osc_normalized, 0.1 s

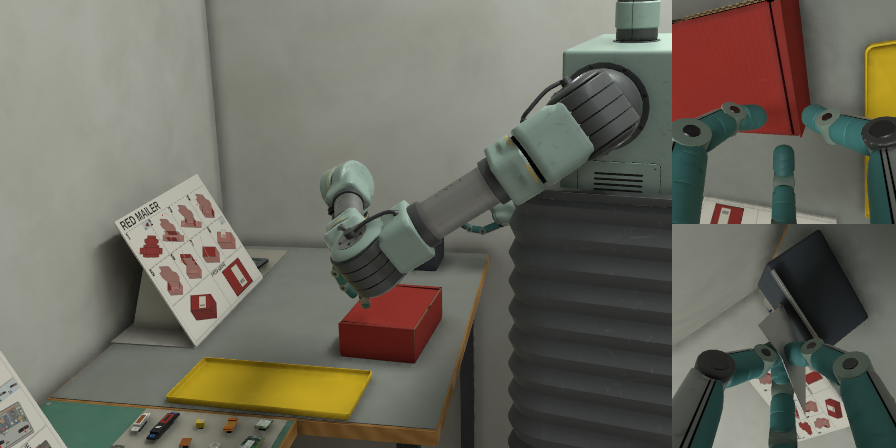R 504 -565 902, 91 -3 -41, -18 87 -46, 0, tips 0 -5 145, 5 5 145, -5 2 146. L 491 22 922, 5 -30 -95, -46 84 -29, 32, tips 0 24 146, 20 -12 147, -21 -12 147. Base. Camera -215 1444 1520, 45 -85 -28, -89 -46 -5

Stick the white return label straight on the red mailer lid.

[-0.006, 0.120, 0.011, -0.021, 0.010, 0.000, 0.55, 0.000, -0.007, 0.006, 0.007, 0.006, 0.007, -0.007, 0.006, 0.006, 0.004, 0.000, -0.002, 0.000, 0.000, 0.000, 0.55, 0.000, 0.000, 0.000, 0.000, 0.000, 0.000, 0.000, 0.000, 0.000, 0.000, 0.000, 0.000]
